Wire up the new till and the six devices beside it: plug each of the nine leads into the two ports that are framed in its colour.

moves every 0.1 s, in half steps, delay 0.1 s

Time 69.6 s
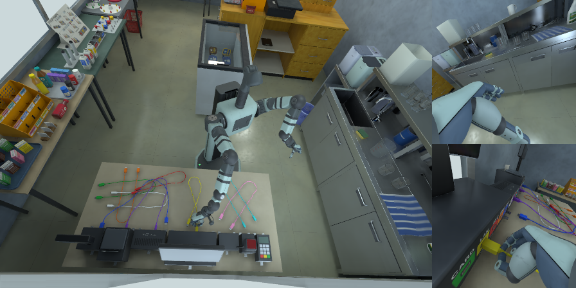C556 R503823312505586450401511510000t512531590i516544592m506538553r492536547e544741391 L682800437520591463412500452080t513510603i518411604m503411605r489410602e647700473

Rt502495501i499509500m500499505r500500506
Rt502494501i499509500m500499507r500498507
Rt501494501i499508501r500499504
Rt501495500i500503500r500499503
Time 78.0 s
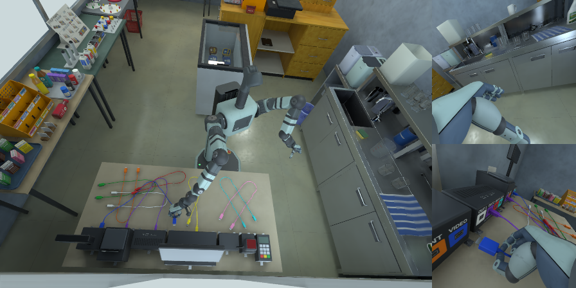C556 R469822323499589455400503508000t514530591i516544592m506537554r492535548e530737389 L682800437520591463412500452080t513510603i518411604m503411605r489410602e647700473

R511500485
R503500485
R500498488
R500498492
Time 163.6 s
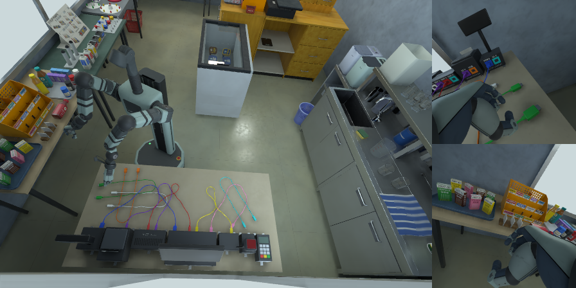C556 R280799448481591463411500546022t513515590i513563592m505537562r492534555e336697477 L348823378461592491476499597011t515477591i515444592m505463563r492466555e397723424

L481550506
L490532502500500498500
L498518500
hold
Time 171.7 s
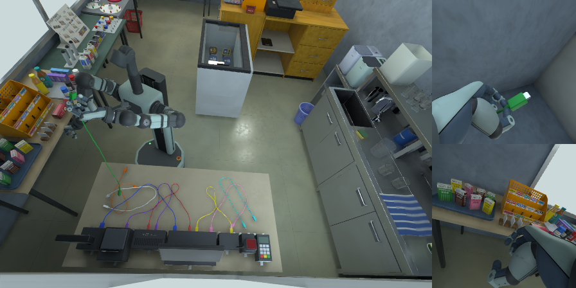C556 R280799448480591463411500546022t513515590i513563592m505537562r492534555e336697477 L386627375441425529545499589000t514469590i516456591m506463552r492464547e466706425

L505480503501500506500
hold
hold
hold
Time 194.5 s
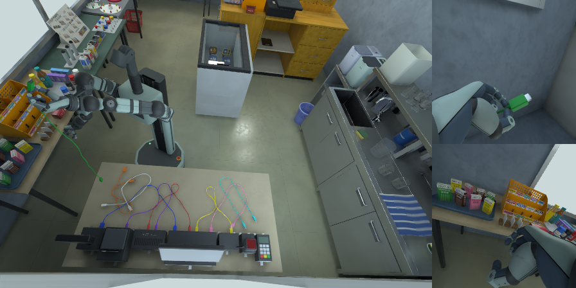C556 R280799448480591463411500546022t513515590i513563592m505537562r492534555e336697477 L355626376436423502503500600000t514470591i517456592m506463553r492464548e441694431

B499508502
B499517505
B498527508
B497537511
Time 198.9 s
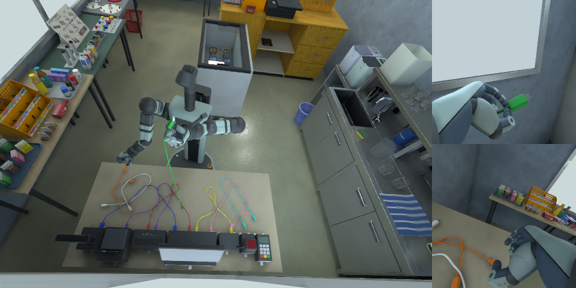C556 R379799400488591460404500529022t513515590i513563592m505537562r492534555e429697438 L472626349436423494492499600000t514470591i517456592m506463553r492464548e550695415

L563498558498520500500
L566496560498520500500t501494497
L563496558500520498500t501492497i500507496
L562496561500520498500t501494497i500506496r500500499e565538509
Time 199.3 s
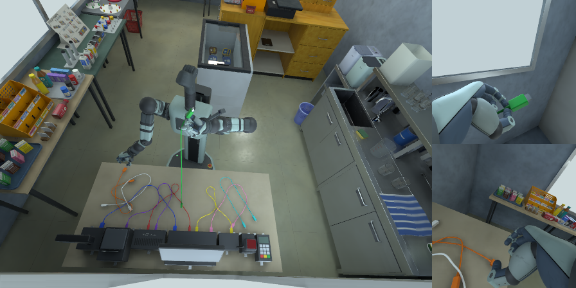C556 R379799400488591460404500529022t513515590i513563592m505537562r492534555e429697438 L486625362436423504507500600000t514470591i516456592m506463553r492464548e567700420

L562498561500522500500e559546500
L563502556500520498500i501505497e553548501
L560504553497516496500e547546502
L554516542499510494500r500500501e544546503
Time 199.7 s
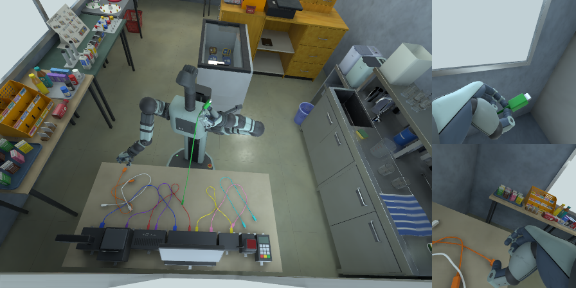C556 R379799400488591460404500529022t513515590i513563592m505537562r492534555e428697438 L501626374437424514522500598000t514470591i516456592m506463553r492464547e579710421

L546534527498504492500
L539552510498496488500
L533564499497490484500e538554506
L529574492497486484500e536560505
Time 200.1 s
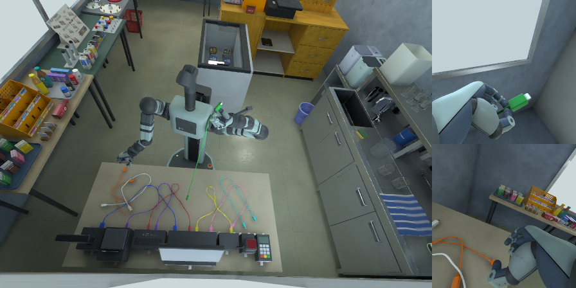C556 R379799400488591460404500529022t513515590i513563592m505537562r492534555e428697438 L510637377430430513520499598000t514470591i516456592m506463553r492464548e589721423

L531578490496484482500
L534580489498482480500
L538584488499480478500t501493497i501506496
L544590485505476473500i501506497
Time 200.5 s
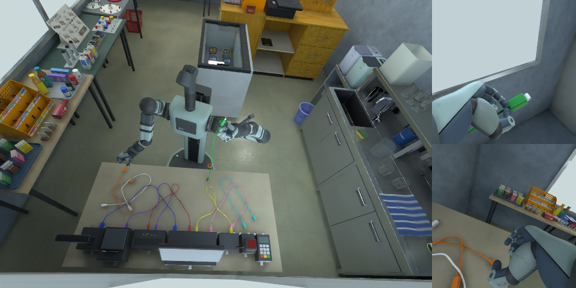C556 R379799400488591460404500529022t513515590i513563592m505537562r492534555e428697438 L517653374421439505508499600000t514470591i516456592m506463553r492464548e594731426

L551598481508472470500t502493497i502507496r500500499
L557600480510470467500t502492496
L559604480511468465500t502491496i501508495
L559604480511468465500t502490495i498508495m500500499
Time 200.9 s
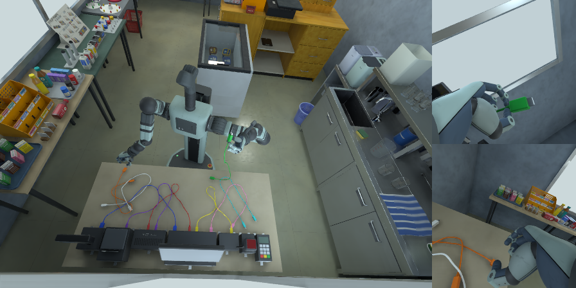C556 R379799400488591460404500529022t513515590i513563592m505537562r492534555e428697438 L531680367409463480482492598000t513470591i520457592m506463553r492464547e601748433

Re498502498 L559604480511468465500t502489494i498509494e510546529
L559604480511468465500
L559606478513468465500t503491495i502509494
L559602478513468465500t503490495
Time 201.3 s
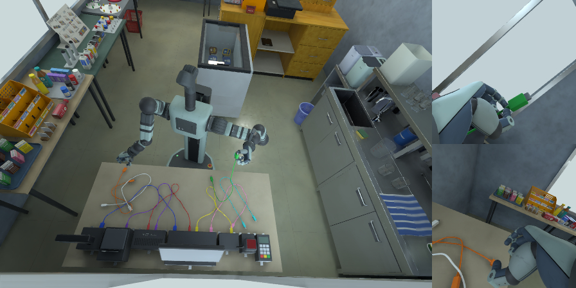C556 R379799400488591460404500529022t513515590i513563592m505537562r492534555e428697438 L545705362411490456456492590000t513470591i516457592m506463552r492464547e603758440

L553594479512472467500t503489495i502510494
L532558489506482480500
L510518498
L496500503t503491495i502509494
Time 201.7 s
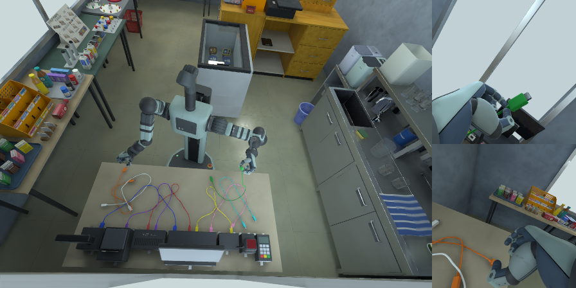C556 R379799400488591460404500529022t513515590i513563592m505537562r492534555e428697438 L553719358418506443443495582000t513470591i516457592m506463552r492464547e603763443

Lt502493497i501506496
Lt502494498i501505497
Lm500500501
L514522497505492493500t502494497
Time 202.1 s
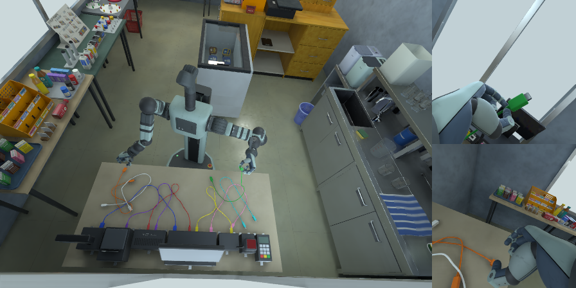C556 R379799400488591460404500529022t513515590i513563592m505537562r492534555e428697438 L553719358418506444443495582000t513470591i516456592m506463552r492464547e603763443

L536566486512480479500r500500501
L553596479519472474500
L559606478523468475500
L558606476528468478500t502493496i501506496
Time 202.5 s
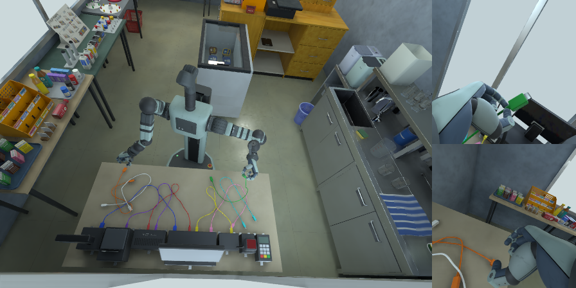C556 R379799400488591460404500529022t513515590i513563592m505537562r492534555e428697438 L564738353433527431428496569000t513470591i516456592m506463553r492464548e603766446

L556604476531468481500t502492496i502507495r500500499
L556606474532468485500t502491496i502508495
L556606474534468485500t502490495i502509494
L556604474534468485500t502489494i502510494
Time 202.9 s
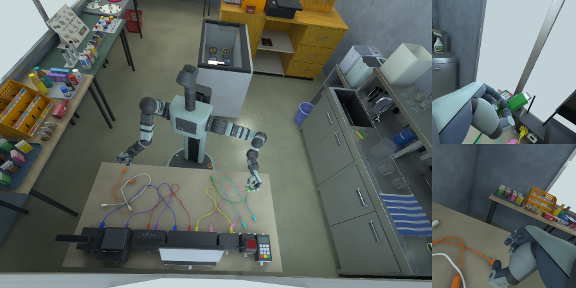C556 R379799400488591460404500529022t513515590i513563592m505537562r492534555e428697438 L578763347455552428413491548000t513470591i516456592m506463553r492464547e603763445

L558604474533468483500
L557606472533468483500m500499499
L556606472532468485500
L554604473532468485500
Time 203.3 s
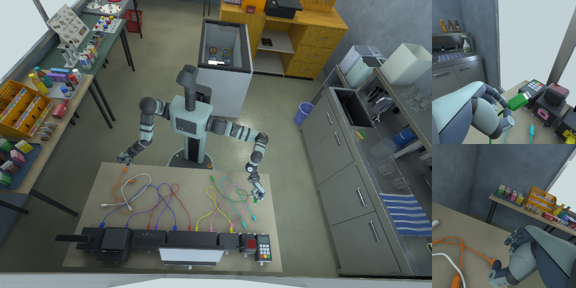C556 R379799400488591460404500529022t513515590i513563592m505537562r492534555e428697438 L591788341479574436403493524000t513470591i516457592m506462552r492464547e602756436

L549600471532470485500
L539592471528474486500
L526584470524480489500
L514574470521484494500
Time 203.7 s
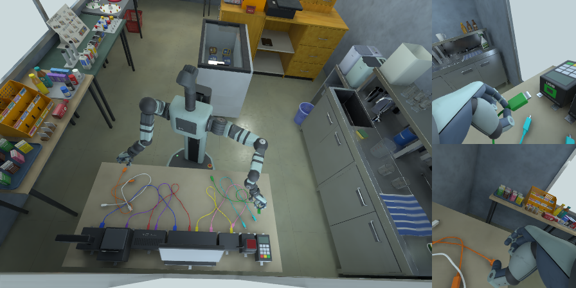C556 R379799400488591460404500529022t513515590i513563592m505537562r492534555e428697438 L601808335497586450400499505000t513470591i516457592m506462552r492464547e596749422

L502562471516488497500
L496548472512492498500e447512442
L497536476508494498500e455516450
L498522480t502490495i501509495e466512464
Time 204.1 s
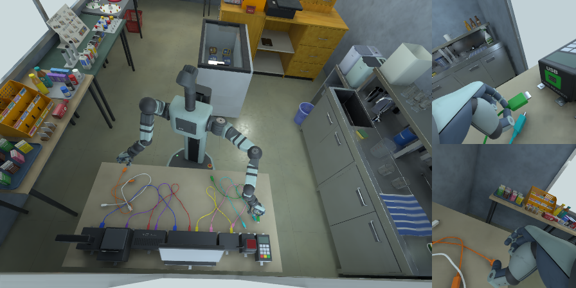C556 R379799400488591460404500529022t513515590i513563592m505537562r492534555e428697438 L602823328503592461400502496000t513470591i516457592m506462552r492464547e582749403

L496508482502500498500t502493497i501506497e474510475
L497500486t502494497i501505497
L498498490500500500500i500505497m500501501
L498498492r500500501
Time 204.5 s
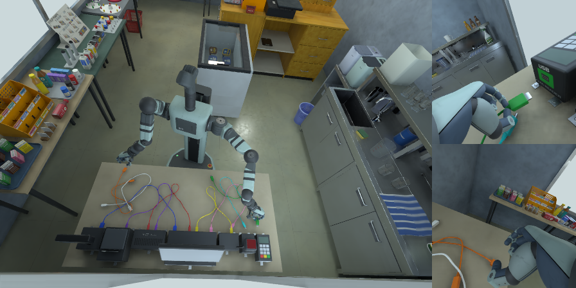C556 R379799400488591460404500529022t513515590i513563592m505537562r492534555e428697438 L601824324504592462400503496000t514470591i517456592m506462552r492464547e578751400

L499496496
L500496500
hold
hold
L498498502
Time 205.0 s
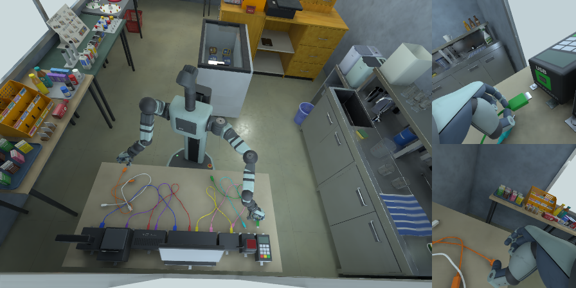C556 R379799400488591460404500529022t513515590i513563592m505537562r492534555e428697438 L601824323504592462400503496000t514470591i517456592m506463553r492464548e577751399

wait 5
L498496502
hold
hold
hold
L500496498502498502500
L503496493505496505500
L506496489508494511500
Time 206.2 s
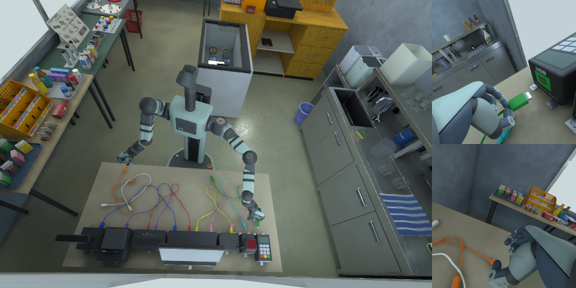C556 R379799400488591460404500529022t513515590i513563592m505537562r492534555e428697438 L602824322503593464400501495000t514470591i517456592m506463553r492464548e575751397

L509496484511492514500
L505498487511494512500
L503498493506496507500
L504498497503496505500
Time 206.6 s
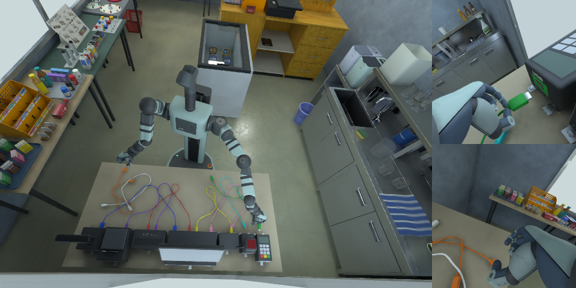C556 R379799400488591460404500529022t513515590i513563592m505537562r492534555e428697438 L603824319496595470401492490000t514470591i517456592m506463553r492464548e565754391

L504506499503498505500e452516477
L502506500503498505500e453516481
L505492497503496505500e456524485
L511490494503494505500e463540489
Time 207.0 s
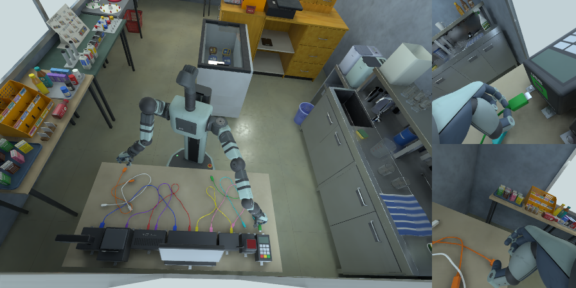C556 R379799400488591460404500529022t513515590i513563592m505537562r492534555e428697438 L604825317492596472401488487000t514470591i517456592m506463553r492464548e556758387

L502490491505496503500e473554497
L493494495504500501500
L494498499t502492496i501507496
Lt501494497i500505497
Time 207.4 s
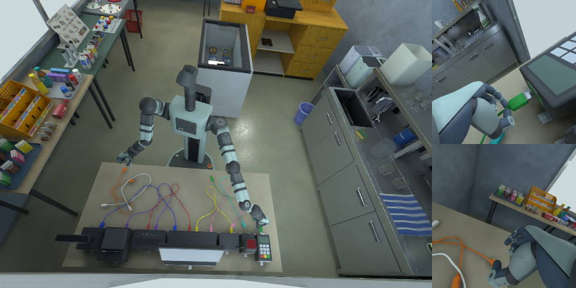C556 R379799400488591460404500529022t513515590i513563592m505537562r492534555e428696438 L604824315491596474402487486000t514470591i517456592m506463553r492464548e552764387

hold
hold
L499496506t502494497
hold
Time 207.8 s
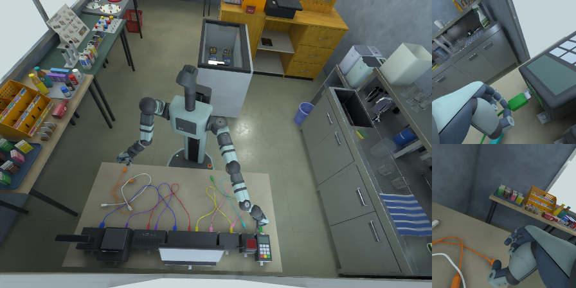C556 R379799400488591460404500529022t513515590i513563592m505537562r492534555e428697438 L604824315491596474402487486000t513470591i516456592m506463553r492464548e552764387

hold
L501500504500498502500
L502504502498494502500
L502504502496494503500
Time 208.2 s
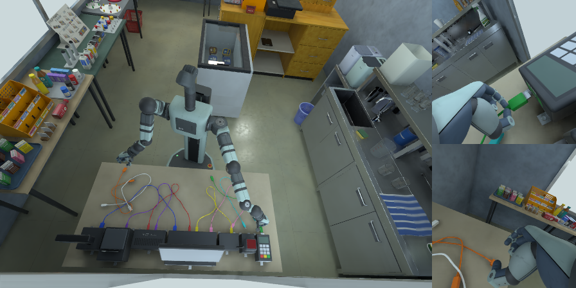C556 R379799400488591460404500529022t513515590i513563592m505537562r492534555e428697438 L605825314491596474402486484000t513470591i516456592m506463553r492464548e553765387

L500500498
L499498496
L497498495
L497496496492504500500e499482496
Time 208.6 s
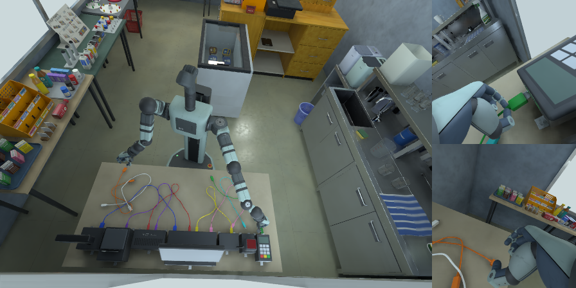C556 R379799400488591460404500529022t513515590i513563592m505537562r492534555e428697438 L605825312490596473403485483000t513470591i516456592m506463553r492464548e554766388

L498492498482508500500i501506496e505442493
L489490498480510500500t503492496i502508495e523420503
L485490495478512501500t503491496r500500499
L484492493482510500500t503490495i502510494
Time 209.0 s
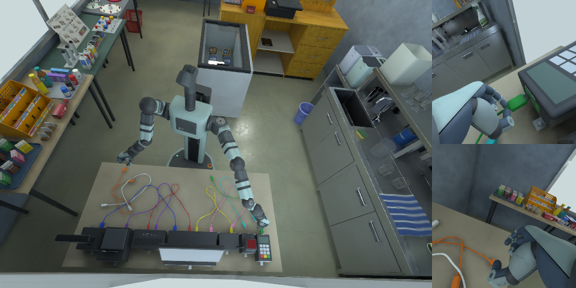C556 R379799400488591460404500529022t513515590i513563592m505537562r492534555e428697438 L605824312488591460402483491000t513470591i516455592m506463553r492464547e560751389

L486492493490506500500t503489494
Li503512492
hold
hold
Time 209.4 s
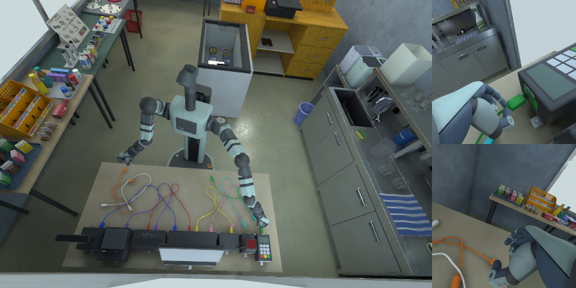C556 R379799400488591460404500529022t513515590i513563592m505537562r492534555e428697438 L605824312487589457402483493000t513469590i515455593m506463553r492464547e563748390

hold
hold
L496494501
L498496511498504498500
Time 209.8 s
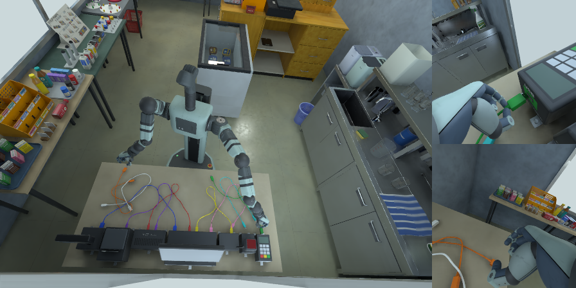C556 R379799400488591460404500529022t513515590i513563592m505537562r492534555e428697438 L605824312487589456402483494000t513469590i516455593m506463553r492464547e563747390

L498496511497506496500
L498494509497506495500t502491495i502510494m500499499
L493494507494510491500t501494497i501507496
L491494506492514489500t501495498i501506497
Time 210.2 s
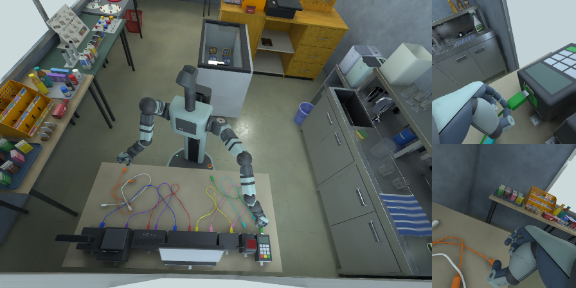C556 R379799400487591460404500529022t513515590i513563592m505537562r492534555e428697438 L604824312488589455401486498000t514470591i516456592m506462553r492464547e566744392

L491494504492512491500m500500501
L493496504494508493500r500500501
hold
L498496502
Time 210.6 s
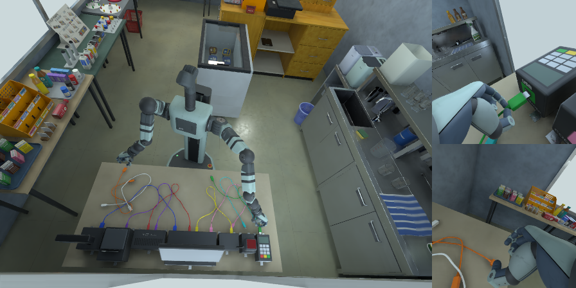C556 R379799400488591460404500529022t513515590i513563592m505537562r492534555e428697438 L603823313490587452401492506000t514470591i516456592m506462553r492464547e569741394

hold
hold
L499496504502500500500
L501496504506498501500
L501496504513496501500
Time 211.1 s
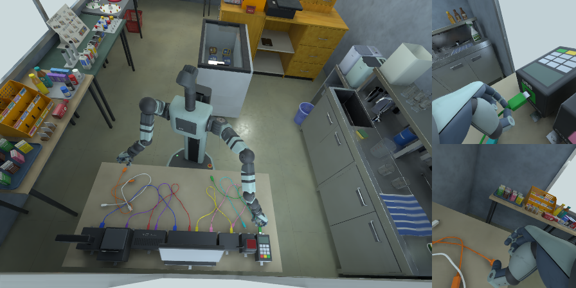C556 R379799400488591460404500529022t513515590i513563592m505537562r492534555e428697438 L603823313490588453401492506000t514470591i516456592m506462553r492464548e569741394

L503498504516494501500
L503498505516494501500
L503496505516494501500
L503496505513494501500
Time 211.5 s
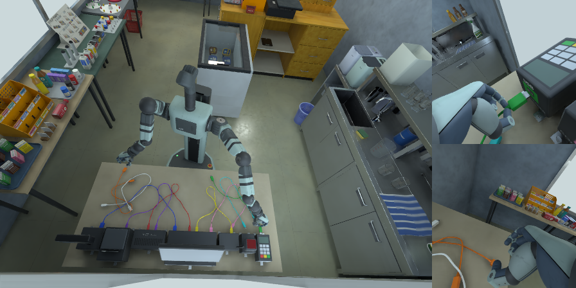C556 R379799400488591460404500529022t513515590i513563592m505537562r492534555e428697438 L604823314491593465400490500000t514470591i516456592m506462553r492464548e562745390

L501496504509496502500
hold
hold
hold
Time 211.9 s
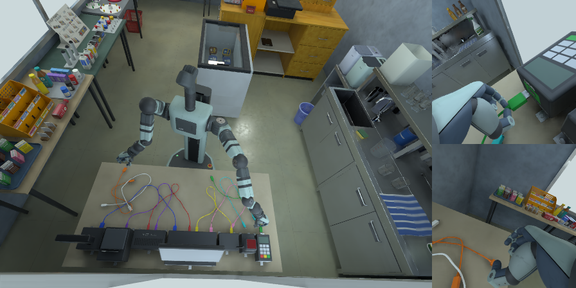C556 R379799400488591460404500529022t513515590i513563592m505537562r492534555e428697438 L604823314490594469401489498000t514470591i516456592m506462553r492464548e560748389

L498498502498500498500
L498500500
L499500496500502498500
L499498494
L497498495
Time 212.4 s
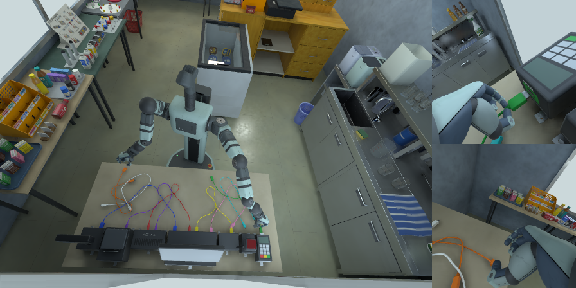C556 R379799400488591460404500529022t513515590i513563592m505537562r492534555e428697438 L604824313491594468400490499000t514470591i516456592m506462553r492464548e559750388

L497496495498500500500
L499496496492500500500
L497496496485500499500t502493497i501507496
L495498495482498502500t503492496i502508495
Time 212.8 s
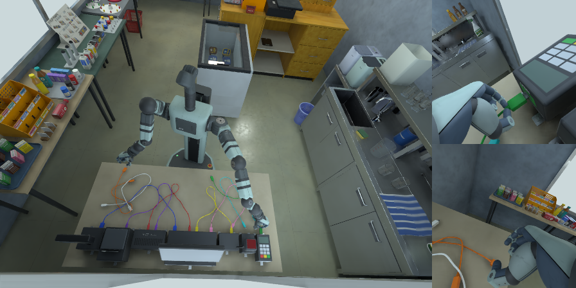C556 R379799400488591460404500529022t513515590i513563592m505537562r492534555e428697438 L605824312491594466400490499000t513470591i516456592m506462553r492464548e559751388

L495496495482498502500t503491496r500500499
Lt503490495i502509494m500500499
Lt503489494i502510493
L495496495i502511493
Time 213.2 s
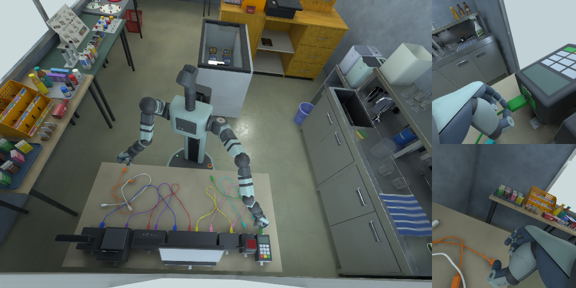C556 R379799400488591460404500529022t513515590i513563592m505537562r492534555e428697438 L605824311492590457401490498000t512470591i516456592m506462553r492464547e563747390

hold
L493496495498502500500
hold
Lt504487493i502512491
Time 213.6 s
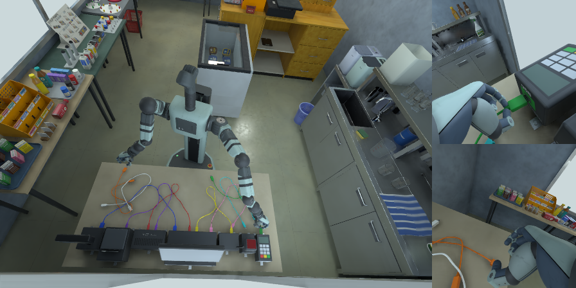C556 R379799400488591460404500529022t513515590i513563592m505537562r492534555e428697438 L605824311491590457401490499000t512470591i516456592m506462552r492464547e563747390

L490494492t504485492i502514490
L487494488i503514490
L487492484
L486492480
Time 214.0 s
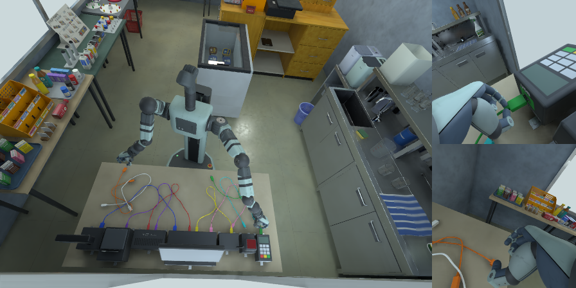C556 R379799400488591460404500529022t513515590i513563592m505537562r492534555e428697438 L604824310492590457401490498000t512469591i516456592m506462552r492464547e562748390

L485492479
L486494480
hold
hold
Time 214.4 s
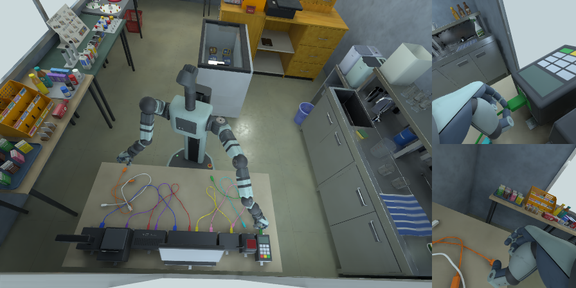C556 R379799401488591459404500529022t513515590i513563592m505537562r492534555e428697438 L604824309492590457401490498000t512469591i516455592m506462552r492464547e560751389

hold
hold
L493494497
L498496511
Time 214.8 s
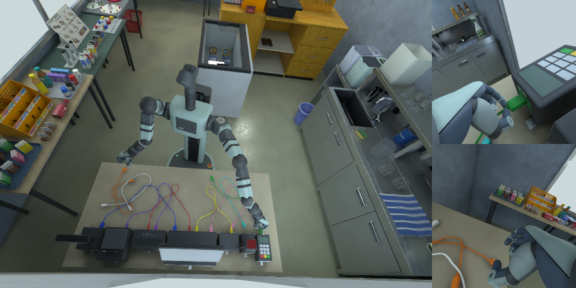C556 R379799400488591460404500529022t513515590i513563592m505537562r492534555e428697438 L604824309492590456401490498000t512469591i516455593m506462552r492464547e561749389

L497496513t503491495i502508494m500501502r500500502
L496496511t502503499i500495498m500501505r500502505
Lt501511500i499487499m500501509r500503506
Lt500513500i498485499r500502506
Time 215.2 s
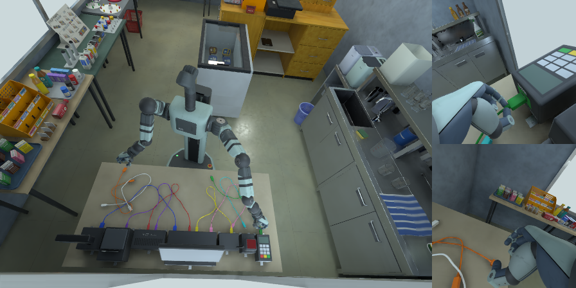C556 R379799400487591460404500529022t513515590i513563592m505537562r492534555e428697438 L603824310491589456401490499002t514472590i515451591m506463557r492466551e563746390

Lt500510501r500500505
Lt500504500i499496500m499500502
hold
Lm500500501
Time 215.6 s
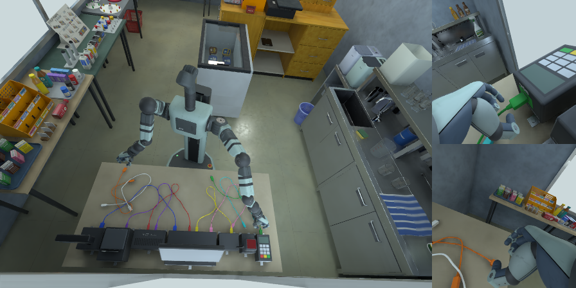C556 R379799400488591460404500529022t513515590i513563592m505537562r492534555e428697438 L604824311491589456401490499016t514481591i514440591m505463562r492466556e564746391

L493496504
L491494504
L493490506
L496482509
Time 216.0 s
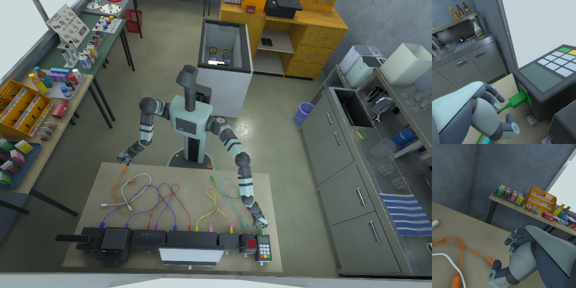C556 R379799400488591460404500529022t513515590i513563592m505537562r492534555e428697438 L603823311491589456401490499016t514481590i514441591m505463562r492466556e564745391

L498466519
L498454531t500498500i500501500
L492446538498506498500i500502500
L482448542498516498500t500494498i501506498m500500498r500500498
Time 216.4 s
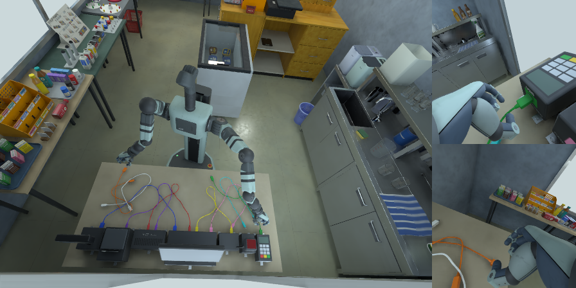C556 R379799400488591460404500529022t513515590i513563592m505537562r492534555e428697438 L602814316491589456400490501015t514480591i514442591m505463562r492466556e570734396

L469460539499530496500t500500499i500501500m499500500r500500499
L457474531499540494500t501495499i501505499m500500499r500500499e548470553
L448486523497550495500t500501501i500498501m500500501r500500501
L441494518497556495500t500501501
